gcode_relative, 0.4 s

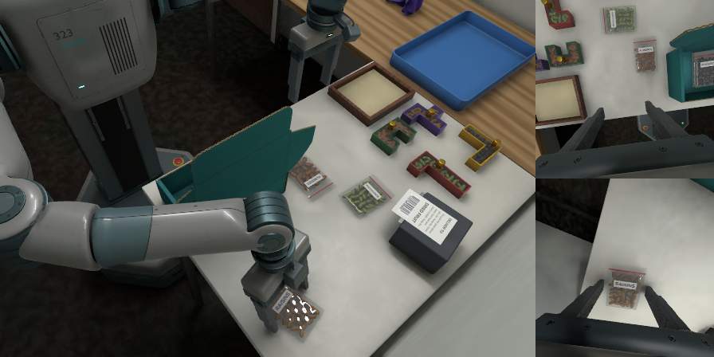R 766 24 17, 25 6 -97, -25 97 0, 92. L 440 352 149, 0 0 -100, 0 -100 0, 91. Base. Camera 887 -173 747, -42 39 -82, 62 78 6

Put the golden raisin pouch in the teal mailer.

T1 G91 G1 X0.3 Y-0.5 Z3.4 A0.0 B0.1 C0.0 S73.0
